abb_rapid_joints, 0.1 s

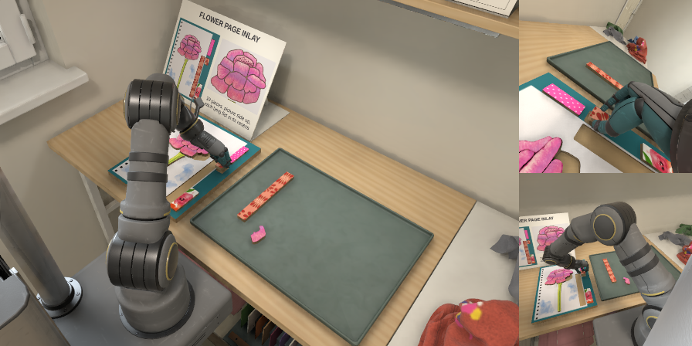R joints -32 37 13 95 -45 76 160, 443 186 44, 25 -2 -97, 1 -100 2, 11, tips 13 22 104, 13 55 105, 5 36 59. Torso joints 447. Base. Camera -141 -419 845, 55 44 -71, 64 -77 1
MoveAbsJ [-32.3,36.7,12.6,95.1,-45.2,75.8,160.0], vmax, fine, tool0;
g_MoveTo 10.9;
Set_thumb [12.7,22.4,104.1];
Set_index [12.7,55.3,105.3];
Set_middle [5.3,36.4,58.8];
Set_torso [446.6];
Set_base [0.0,0.0,0.0];

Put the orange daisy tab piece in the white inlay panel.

MoveAbsJ [-32.3,36.9,12.6,95.0,-45.3,75.7,160.0], vmax, fine, tool0;
g_MoveTo 0.0;
Set_thumb [12.8,25.2,103.5];
Set_index [12.9,52.2,104.6];
Set_middle [5.2,36.4,58.7];
Set_base [0.2,-0.1,0.0];
